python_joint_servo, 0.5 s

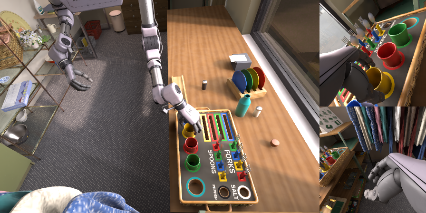R joints -59 3 139 40 -40 15, 177 -156 273, 9 72 -69, 96 -25 -14, 26, tips 15 26 125, 22 67 125, 5 67 125, -13 68 122, -33 68 109. L joints 4 -1 70 -36 -49 62, 478 331 117, 2 2 -100, -72 -69 -3, 67, tips 15 -6 125, 24 -88 125, 5 -88 125, -11 -40 66, -27 -38 59. Torso joints 712. Base. Camera 916 177 851, -64 3 -77, 16 98 -9
right.servo_j([-1.031, 0.051, 2.430, 0.690, -0.701, 0.265])
right.gripper.move(0.026)
right.move_thumb(0.015, 0.026, 0.125)
right.move_index(0.022, 0.067, 0.125)
right.move_middle(0.005, 0.067, 0.125)
right.move_ring(-0.013, 0.068, 0.122)
right.move_little(-0.033, 0.068, 0.109)
left.servo_j([0.062, -0.018, 1.216, -0.630, -0.861, 1.075])
left.gripper.move(0.067)
left.move_thumb(0.015, -0.006, 0.125)
left.move_index(0.024, -0.088, 0.125)
left.move_middle(0.005, -0.088, 0.125)
left.move_ring(-0.011, -0.040, 0.066)
left.move_little(-0.027, -0.038, 0.059)
torso.move(0.712)
base.move(0.000, 0.000, 0.000)

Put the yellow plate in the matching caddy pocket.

right.servo_j([-1.031, 0.050, 2.430, 0.690, -0.702, 0.265])
right.move_thumb(0.015, 0.026, 0.124)
right.move_index(0.022, 0.067, 0.126)
right.move_little(-0.032, 0.068, 0.109)
left.servo_j([-0.014, 0.075, 1.435, -0.522, -1.026, 1.068])
left.gripper.move(0.039)
left.move_thumb(0.015, -0.021, 0.125)
left.move_index(0.023, -0.072, 0.125)
left.move_middle(0.005, -0.072, 0.125)
left.move_little(-0.027, -0.038, 0.060)
